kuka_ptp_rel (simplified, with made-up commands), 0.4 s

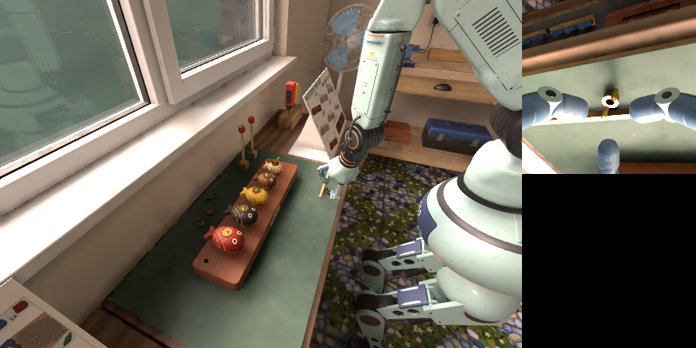R joints -1 33 141 -135 19 93, 313 -52 44, 18 -22 -96, 73 68 -2, 36, tips 0 -26 133, 22 13 132, -23 13 132. Torso joints 254. Base. Camera 295 598 592, 31 -71 -63, -92 -39 -1

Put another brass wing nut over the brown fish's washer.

PTP_REL {A1 1.10, A2 5.28, A3 -2.44, A4 -6.45, A5 2.12, A6 5.70}
GRIP(27.3)
SET_thumb({thumb_x 0.0, thumb_y 6.0, thumb_z 0.0})
SET_index({index_x -4.3, index_y -2.3, index_z 0.1})
SET_middle({middle_x 4.4, middle_y -2.1, middle_z 0.0})
